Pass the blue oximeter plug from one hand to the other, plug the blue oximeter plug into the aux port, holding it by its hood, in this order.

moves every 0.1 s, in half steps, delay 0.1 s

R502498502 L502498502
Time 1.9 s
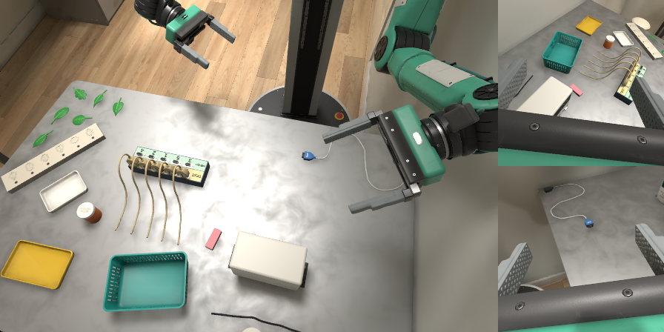C563 R478644407579534449450488414110e436636527 L529610305408535481478495598110e585638396

B500496499
B501486496
B501472492
B501459488
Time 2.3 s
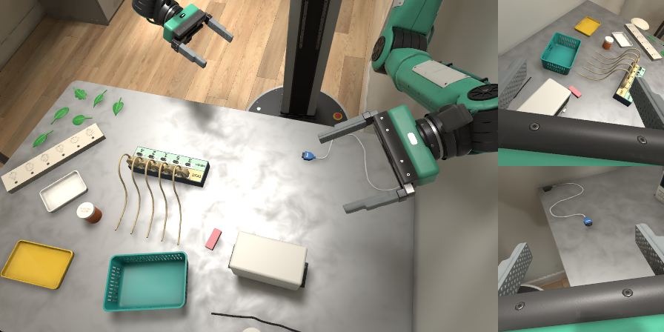C563 R475643408579534449450488414110e434636528 L526610305408534482479495598110e582638396

B501449485
B502442483
B501438482
B501438482
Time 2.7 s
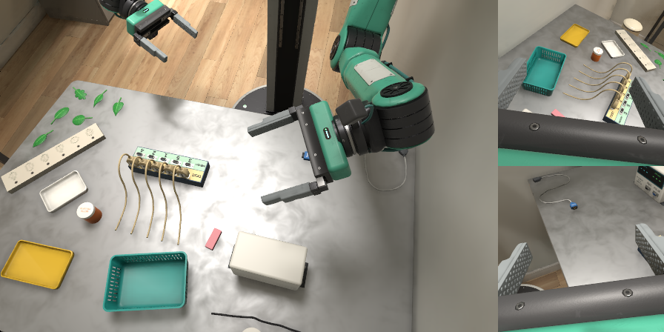C563 R448644414577534445446488417110e416636535 L494610309407535486484495599110e558638397

L506498502 B501443484
B502451486
B501461488
B501473492
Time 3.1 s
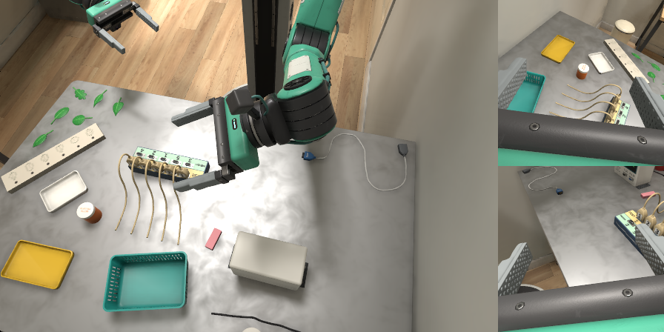C563 R422644422574533442442488419110e395636545 L463610315407535491488495599110e530638400

hold
hold
hold
hold
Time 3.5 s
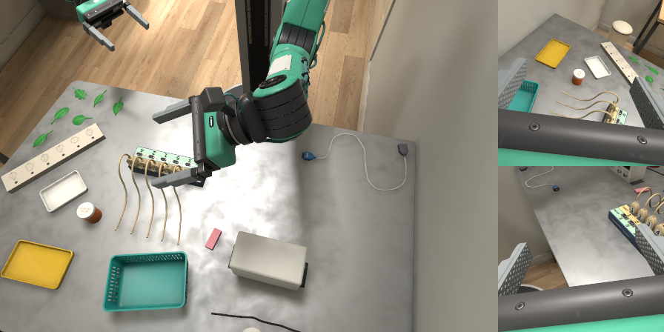C563 R418644424574534441441488420110e389636548 L458610316407535491489495599110e523638401

hold
hold
hold
hold
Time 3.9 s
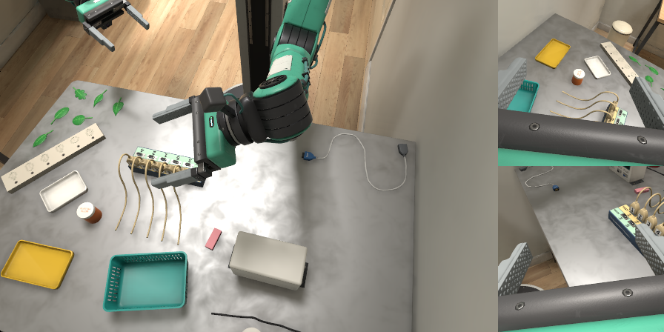C563 R417644424574534441441488420110e389636548 L457610317407535491489495599110e522638401

hold
R529522473508500494460 L532524505500498498460
R554546446513500487500 L558552509502498496460
R571552431515498485500 L572568509502498496460
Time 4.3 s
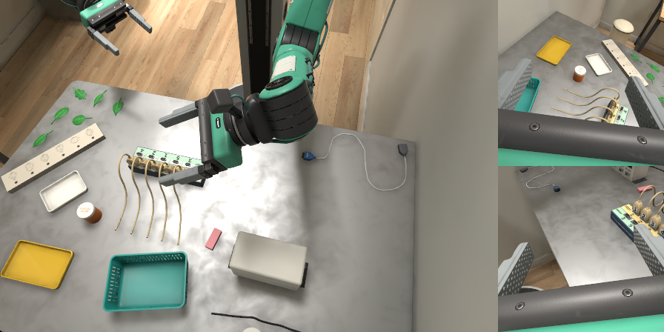C563 R421647420575533442441493419095e389637546 L461614317407536490488495599089e524639402

R577548433517498485500e512552417 L574564509502498496500
R581542434517496487500e520552413 L575562515502498494500
R583536436516494491500e522548411 L573562517502498494500
R587530438514492493500 L573562519500498494500
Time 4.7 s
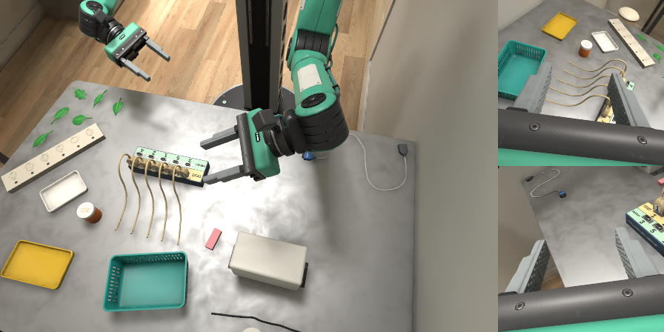C563 R437657406579532448443509418070e391648529 L476628319409540490486494599060e533646408

R591526440514492495500 L575560519500498494500
R594520442512490497500 L575558521500498492500
R596516446512488501500 L575556525502498492500
R600512450512488503500 L575556527502500492500
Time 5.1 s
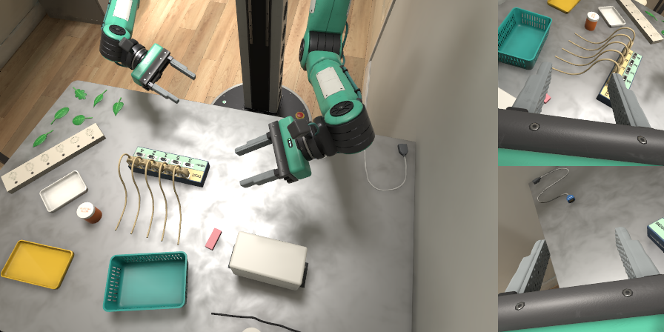C563 R455663393584534457449518416070e396656510 L492640323411544488484495599060e542652414

R602508454510488506500 L575554531500500492500
R600506456508486508500 L575550533500500492500
R600504460508486510500 L576550535500502492500
R602502462507486512500 L578548537500502490500
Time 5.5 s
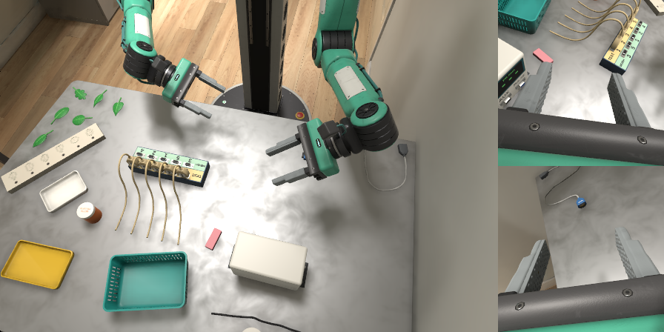C563 R476665383586540468457522413070e404660490 L507652329414549488484496599060e552657422

R603500464507486516500 L578544539500502490500
R603498468505486520500 L576540543500502490500
R603500470501486522500 L576540545502502490500
R601500472499488526500 L576536549502504490500
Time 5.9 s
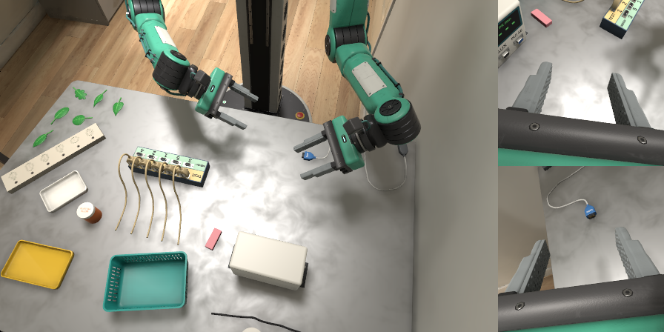C563 R498666375583552479463522410070e414660471 L524662336417555488484497599060e562660431

R599500472497488530500 L578532549499504488500e576500543
R593502472493490534500 L576530553499506488500e582496546
R585510472490490536500 L576528555499506488500e568494545
R577532473489492534500 L575524557499508488500e574488545
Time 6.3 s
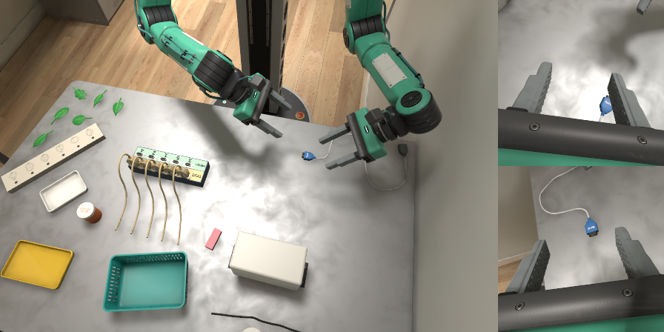C563 R519667368571569483467511406070e427656452 L541669346422562491487498599060e576660440

R567558473489494528500 L575520557499508488500e586480546
R551582480493498516500 L575516559499508486500e576478547
R536588490496500506500 L571514557499508488500e568476543
R516560497 L542508538500506492500e547482526
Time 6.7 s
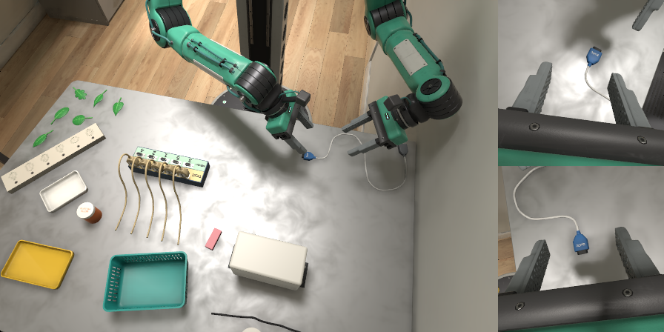C563 R532681362559579482470500405070e439650442 L557674358428569495493500600060e592657451

R502522502 L515500515
R496502502
hold
hold
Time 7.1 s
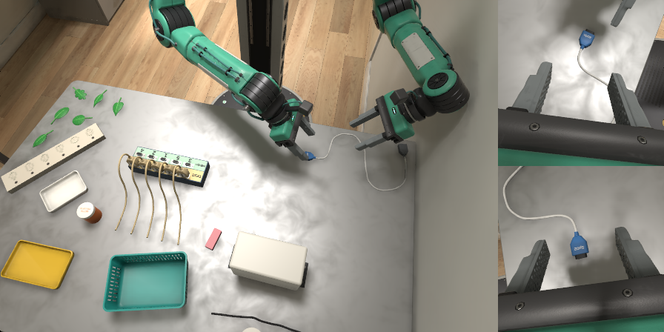C563 R533686362559579481470500405070e441651443 L561675361429571496494500600060e598654455

hold
R498496504 L498498504
R498496504 L496496504
L496496504
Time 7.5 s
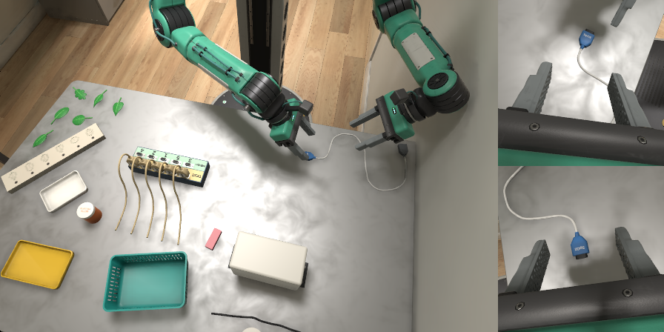C563 R533686362559579481470500405070e441651443 L561675361429570496494500600060e598654455

hold
hold
R498518508500496500480
R499540512500494500500
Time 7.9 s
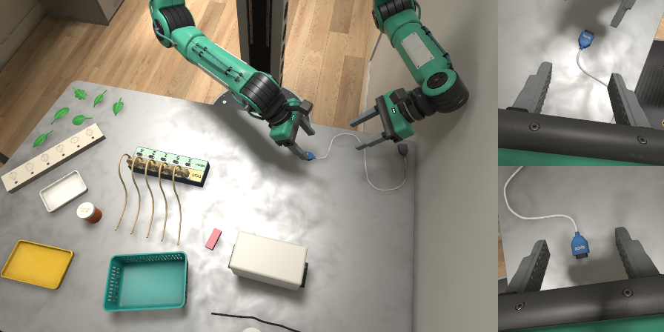C563 R533686362559579481470500405070e441651443 L561674361429570496494500600060e598655455

R499554514500492500500
R501548514500492500500
R498530510
hold
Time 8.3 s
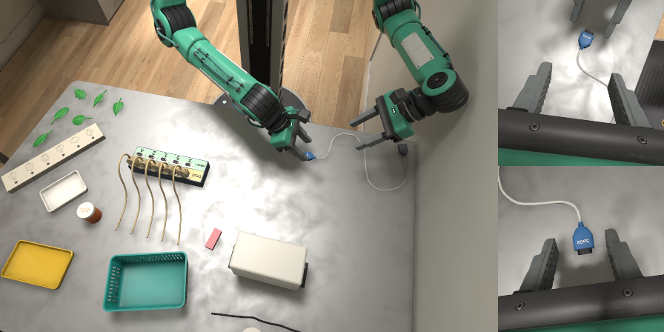C563 R534696365560579485476500403050e442652445 L561674361429570496494500600060e598655455

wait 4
R498498502
hold
hold
R500508500e498494490
R502518500e495492486
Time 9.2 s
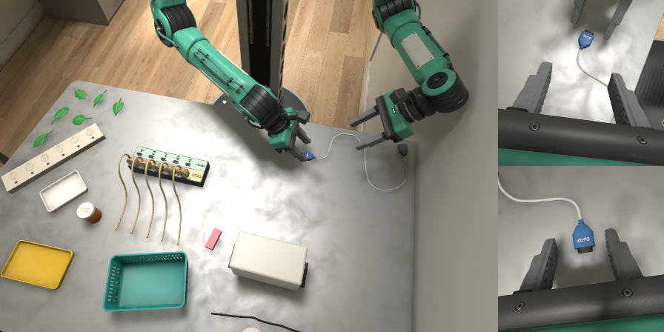C563 R533697365560579485476500403050e442652445 L561674361429570496494500600060e598655455

R502522498e495492484
R500520498e497492486
hold
R500502504
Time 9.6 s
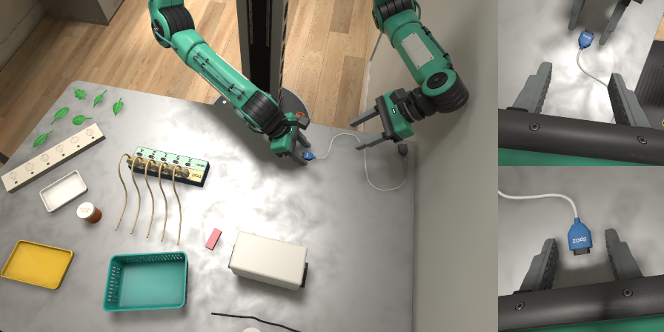C563 R534702364559579485476500403050e441651442 L561674361429570496494500600060e598654455

R500498504
hold
R498498502500500500460
R498498502500500500460
